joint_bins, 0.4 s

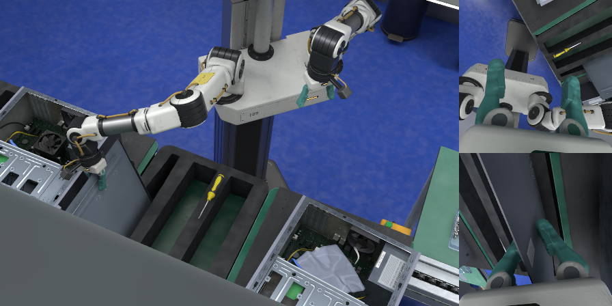R joints 36 72 -70 84 -93 -85 110, 231 -637 1045, 36 7 -93, -68 -67 -31, 1. L joints 6 31 72 59 150 -108 -127, 399 -62 1392, 0 0 -100, 0 -100 0, 72. Torso joints 785. Camera 1286 -686 2534, -55 24 -80, 36 93 3

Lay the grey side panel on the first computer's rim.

121 123 123 134 125 128 128 1 130 127 129 129 129 129 128 255 128
